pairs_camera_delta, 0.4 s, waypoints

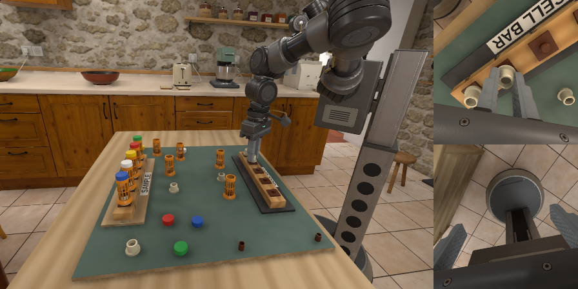R 358 -352 1096, -5 92 38, 58 -29 76, 110. L 118 37 734, -5 92 38, -64 26 -72, 18. Base. Camera 1222, 5 -92 -38

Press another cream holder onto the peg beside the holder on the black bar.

R: position x=+0 y=+0 z=+0 | L: position x=-1 y=+18 z=+8 rotation rx=+0.0 ry=+0.2 rz=-0.1 grip=-17 | base forward=+0 left=+0 turn_left=-0.1
